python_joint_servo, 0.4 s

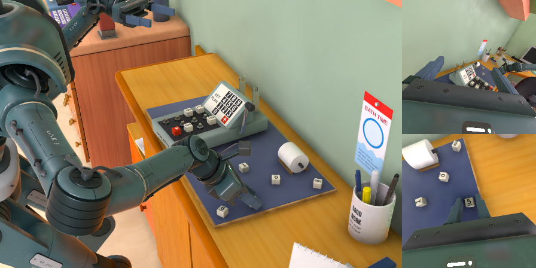R joints 58 79 -81 119 -144 48 63, 481 -354 789, 66 -2 -75, -3 -100 0, 30. L joints 6 44 9 138 -101 47 -6, 426 172 1039, 68 -73 -7, -73 -68 7, 110. Torso joints 300. Base. Camera 127 -1144 1524, 25 80 -55, 95 -32 -4
right.servo_j([1.006, 1.375, -1.407, 2.081, -2.522, 0.839, 1.104])
right.gripper.move(0.030)
left.servo_j([0.106, 0.765, 0.157, 2.411, -1.769, 0.829, -0.113])
left.gripper.move(0.110)
torso.move(0.300)
base.move(0.000, 0.000, 0.000)

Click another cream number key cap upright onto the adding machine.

right.servo_j([1.006, 1.378, -1.407, 2.079, -2.516, 0.830, 1.092])
right.gripper.move(0.012)
